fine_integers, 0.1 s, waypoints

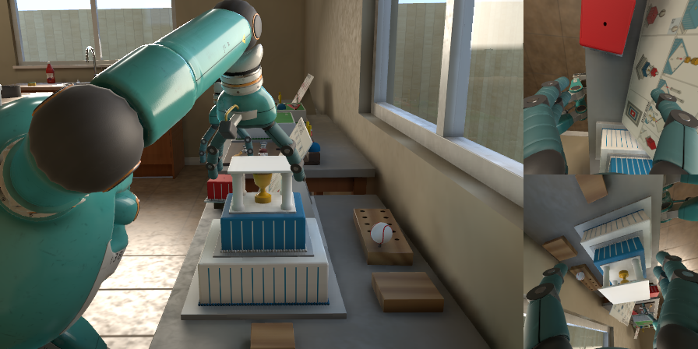R 406 -190 284, 14 33 -93, -92 40 0, 126, tips 0 -72 145, 12 71 147, -12 71 147. L 374 385 181, 0 0 -100, 100 -8 0, 117, tips 0 68 145, 12 -66 147, -12 -67 147. Base. Camera 342 -928 474, 10 96 -26, 99 -10 -2
40597,-18999,28427,-15486,23625,2915,12610,0,-7245,14548,1152,7123,14657,-1152,7094,14659,37357,38508,18057,23101,21252,-29,11714,0,6778,14540,1151,-6610,14684,-1152,-6681,14670,0,0,0

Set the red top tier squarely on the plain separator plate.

40662,-19055,28357,-15554,23705,2830,12555,0,-7252,14508,1152,7159,14680,-1151,7107,14686,36501,44664,14235,23569,20730,-37,11726,0,6768,14545,1152,-6647,14674,-1152,-6718,14660,2,-25,3
